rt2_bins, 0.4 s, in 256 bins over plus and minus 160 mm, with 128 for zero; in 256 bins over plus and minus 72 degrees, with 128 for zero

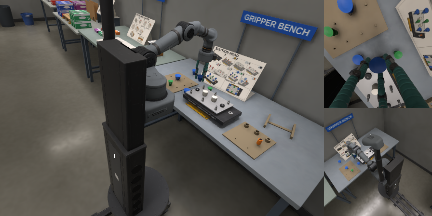R 610 160 127, 1 1 -100, 97 26 1, 49. Base. Camera -408 -629 748, 53 61 -59, 79 -60 8

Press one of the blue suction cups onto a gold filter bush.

0 118 88 145 128 128 128 168 128 128 128
